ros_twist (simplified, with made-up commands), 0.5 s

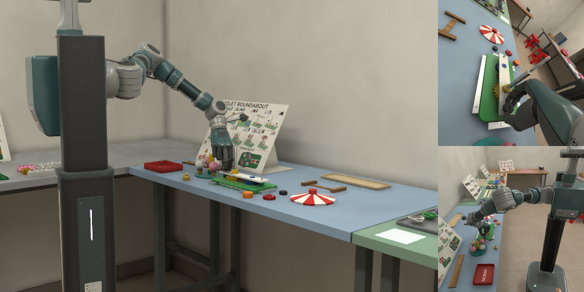R 158 -564 57, 0 0 -100, -97 25 0, 19, tips 14 29 124, 24 63 126, 6 64 125, -10 43 56, -22 42 50. Base. Camera -1556 307 424, 89 -44 -15, -44 -90 0

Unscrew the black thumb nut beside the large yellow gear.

twist: {linear: {x: 0.001, y: 0.003, z: -0.001}, angular: {x: -0.01, y: -0.01, z: -0.63}}
gripper: {position: 0.024}
thumb: {thumb_x: -0.005, thumb_y: -0.036, thumb_z: 0.009}
index: {index_x: 0.004, index_y: 0.025, index_z: 0.006}
middle: {middle_x: 0.000, middle_y: 0.020, middle_z: 0.007}
ring: {ring_x: 0.000, ring_y: 0.000, ring_z: 0.000}
little: {little_x: 0.000, little_y: 0.000, little_z: 0.000}
cmd_vel: {linear: {x: 0.000, y: 0.000}, angular: {z: 0.000}}
